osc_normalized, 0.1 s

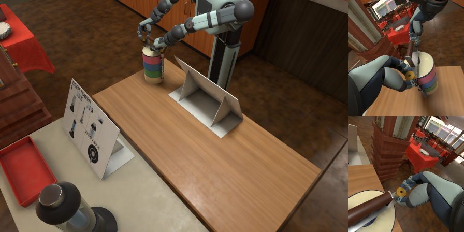R 523 -7 255, 27 26 -93, 70 -71 1, 20, tips 11 20 105, 20 54 105, 5 52 105, -8 36 46. L 480 139 254, -22 -32 -92, -79 61 -2, 20, tips 14 -21 104, 21 -55 105, 5 -54 105, -8 -36 47. Base. Camera 929 1106 979, -31 -55 -77, -89 46 2

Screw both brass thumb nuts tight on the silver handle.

[-0.004, 0.005, -0.002, -0.001, 0.001, 0.016, 0.37, 0.000, -0.017, -0.003, 0.001, 0.024, 0.000, 0.000, 0.026, 0.000, 0.000, 0.000, 0.000, -0.001, 0.003, 0.001, -0.001, 0.000, 0.014, 0.35, 0.000, 0.016, 0.000, 0.000, -0.021, 0.000, 0.000, -0.021, 0.000, 0.000, 0.000, 0.000, 0.000, 0.000, 0.000]
